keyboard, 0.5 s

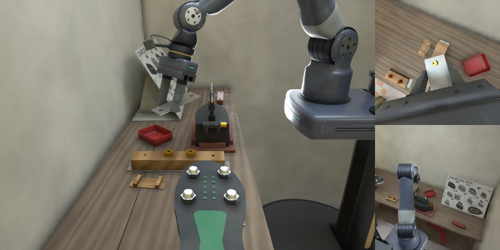R -59 241 687, -28 94 -21, -60 0 80, 51. Base. Camera 412, -1 40 92, 100 4 0

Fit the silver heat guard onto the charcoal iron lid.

> d58 r41 w75 k6 q34 j2 x9
